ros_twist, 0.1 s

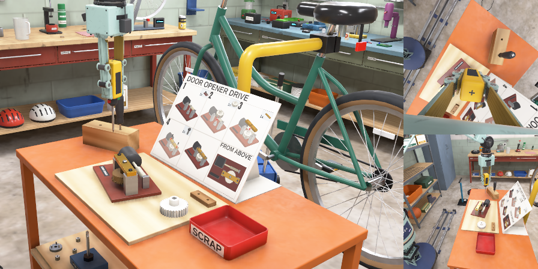R 802 447 1111, 1 1 -100, 90 43 2, 41. Camera 167 -768 1474, 59 73 -35, 79 -62 4

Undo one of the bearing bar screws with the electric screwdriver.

twist: {linear: {x: -0.065, y: -0.224, z: -0.008}, angular: {x: 0.00, y: 0.00, z: 0.00}}
gripper: {position: 0.032}
